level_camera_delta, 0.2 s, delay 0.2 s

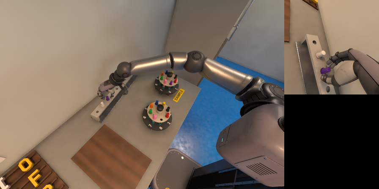R -141 555 404, 0 100 0, -100 0 -9, 25, tips 12 21 104, 20 58 105, 6 59 105, -8 34 56. Base. Camera 630, 6 79 61, 100 -8 0

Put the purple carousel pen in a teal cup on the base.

R499502501500500500488t500508500i500495500m500494500r499501500 B500500500
